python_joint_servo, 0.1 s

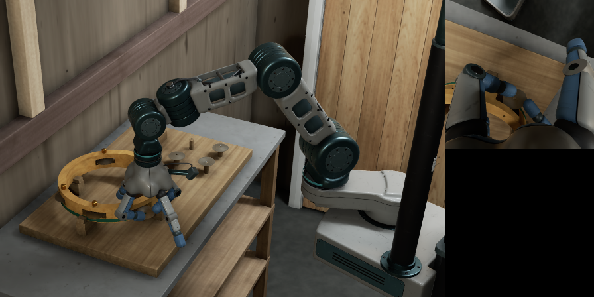R joints -35 -23 28 86 0 67 -23, 421 462 913, 0 -1 -100, 15 99 -1, 23, tips 0 -20 129, 114 0 146, 0 22 129, -114 0 146. Torso joints 530. Camera -557 1405 1928, 54 -66 -52, -76 -65 4
arm.servo_j([-0.617, -0.401, 0.486, 1.495, 0.000, 1.166, -0.402])
arm.gripper.move(0.023)
arm.move_thumb(0.000, -0.020, 0.129)
arm.move_index(0.114, 0.000, 0.146)
arm.move_middle(0.000, 0.022, 0.129)
arm.move_ring(-0.114, 0.000, 0.146)
torso.move(0.530)

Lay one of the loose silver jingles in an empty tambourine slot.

arm.servo_j([-0.608, -0.387, 0.507, 1.463, 0.002, 1.176, -0.427])
arm.gripper.move(0.008)
arm.move_thumb(0.000, -0.017, 0.127)
arm.move_middle(0.000, 0.018, 0.126)
